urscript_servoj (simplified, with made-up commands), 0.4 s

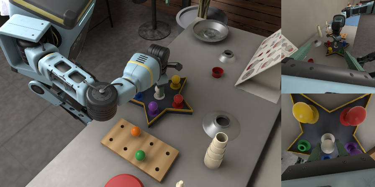R joints 106 32 -90 102 -102 86 -138, 491 -126 64, 0 0 -100, 46 -89 0, 48. L joints 79 41 -19 94 114 -83 116, 541 197 329, 8 -93 -35, -95 4 -32, 110. Torso joints 391. Base. Camera 603 -795 838, -19 62 -76, 98 20 -8
right: servoj([1.8482, 0.5621, -1.5673, 1.7756, -1.7720, 1.4977, -2.4003])
right: rq_move(144)
left: servoj([1.3765, 0.7202, -0.3398, 1.6450, 1.9823, -1.4503, 2.0266])
left: rq_move(0)
set_torso([0.391])
set_base([0.000, 0.000, 0.0000])

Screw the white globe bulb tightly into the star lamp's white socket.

right: servoj([1.8313, 0.5602, -1.5455, 1.7745, -1.7843, 1.5133, -2.1488])
right: rq_move(181)
